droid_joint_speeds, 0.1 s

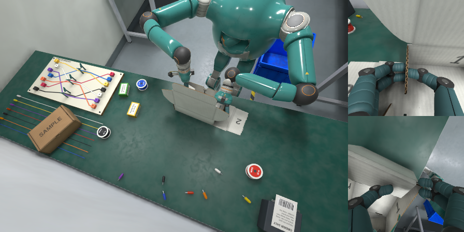R joints 115 60 -71 104 -81 92 36, 495 -111 67, -3 3 -100, -82 -57 1, 47, tips 0 -33 129, 12 30 131, -12 32 131. L joints 98 54 -75 124 -157 95 8, 581 108 27, 81 9 -58, 11 -99 -1, 0, tips 0 8 128, 12 -7 129, -12 -6 131. Torso joints 347. Base. Camera 913 165 824, -28 -30 -91, -52 85 -12

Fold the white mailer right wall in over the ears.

[-0.14, 0.24, 0.08, 0.52, -0.29, -0.50, 1.35, 0.69, 0.000, 0.010, -0.004, 0.000, 0.000, 0.000, 0.000, -0.009, -0.006, 0.01, 0.02, 0.03, -0.02, 0.09, -0.03, -0.03, 1.00, 0.000, 0.000, 0.000, 0.000, 0.000, 0.000, 0.000, 0.000, 0.000, 0.000, 0.000, -0.002, -0.01]
